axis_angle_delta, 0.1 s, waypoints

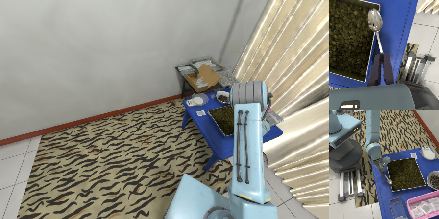R 620 -54 100, 46 -17 -87, -31 -95 2, 6. Base. Camera 6 223 812, 56 32 -77, 50 -87 0

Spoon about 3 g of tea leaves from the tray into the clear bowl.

position: 1.5 1.7 0.8; rotation: 0.00 0.28 0.96 24.5; gripper: 0.0
base: 0.0 0.0 0.0
